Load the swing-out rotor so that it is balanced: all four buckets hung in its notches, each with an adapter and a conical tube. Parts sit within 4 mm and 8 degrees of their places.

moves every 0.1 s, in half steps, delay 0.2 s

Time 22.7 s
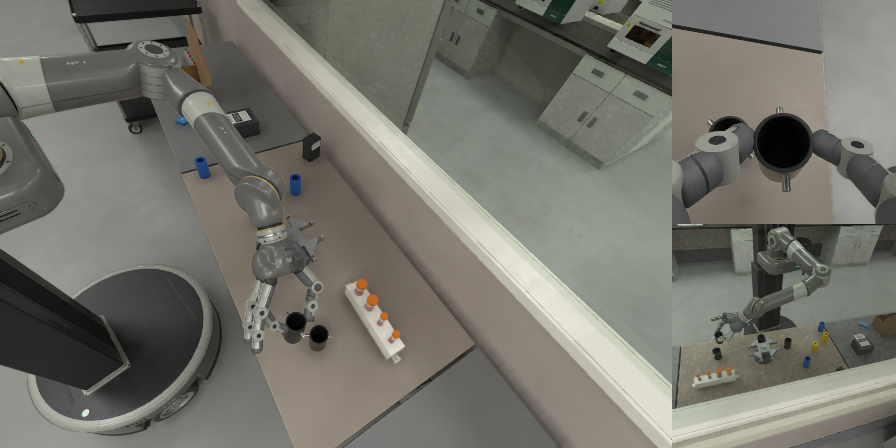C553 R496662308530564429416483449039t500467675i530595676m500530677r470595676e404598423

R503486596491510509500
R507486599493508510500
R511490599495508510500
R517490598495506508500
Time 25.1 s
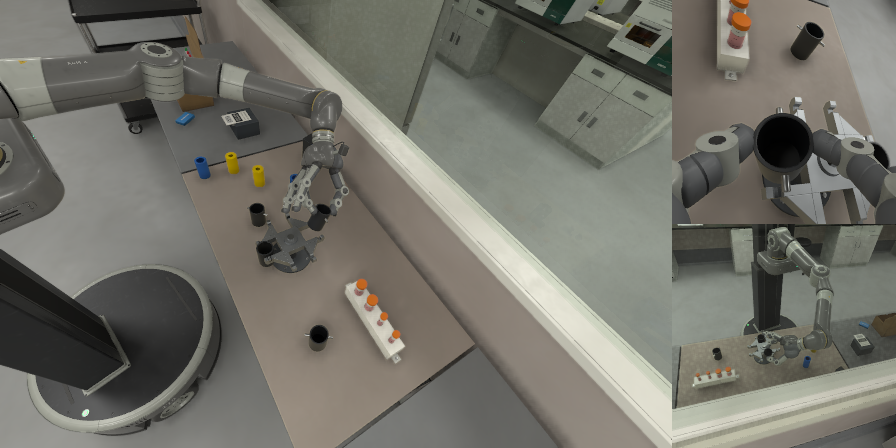C553 R508658381507557418413463467039t500467675i530595676m500529677r470595676e409596419

hold
hold
hold
hold
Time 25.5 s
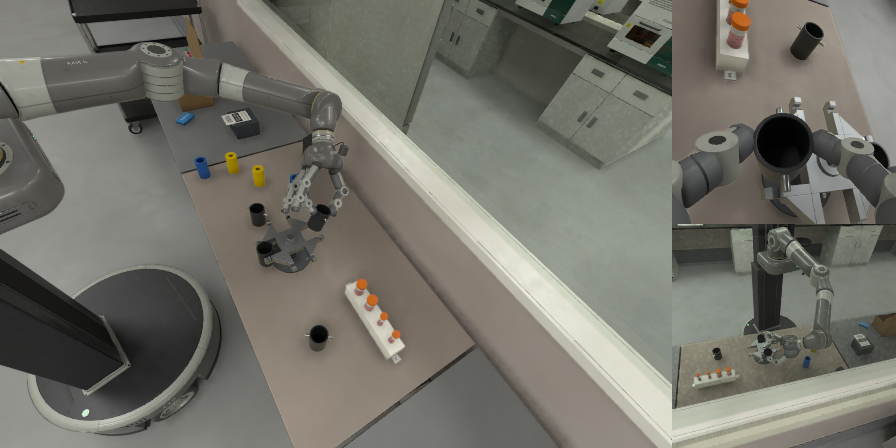C553 R508658381507557418413463467039t500467675i530595676m500529677r470595676e409596420

R500504500
R500510498500502500500
R496518496
R492526495
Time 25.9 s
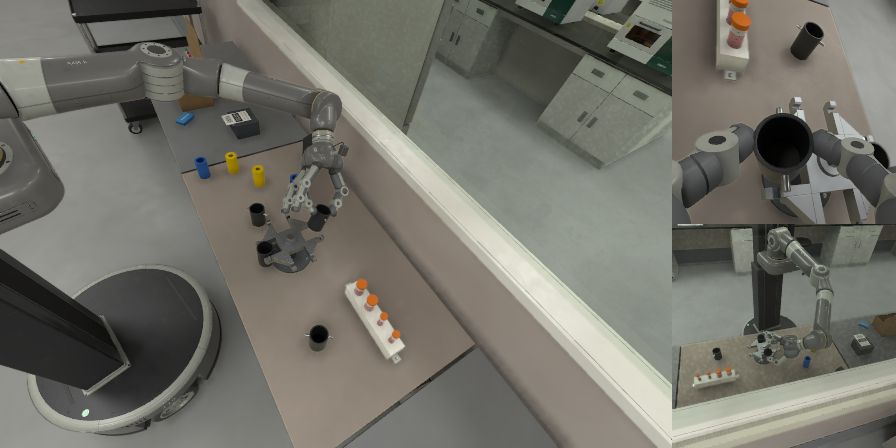C553 R508658381507557418413463467039t500467675i530595676m500529677r470595676e409597419

R486534493
R487540491
R486542493
R488540495
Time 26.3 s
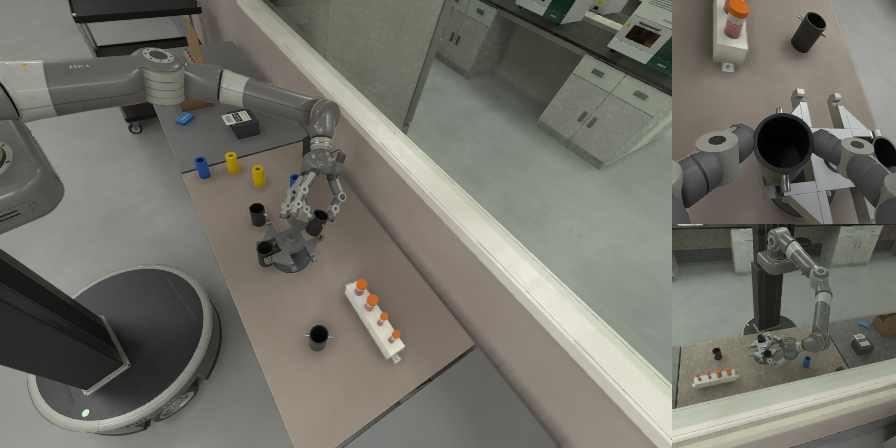C553 R507664380506557418413463468039t500467675i530595676m500529677r470595676e408600419

R494534496
R498524498
R500516500500500502500
R500512502
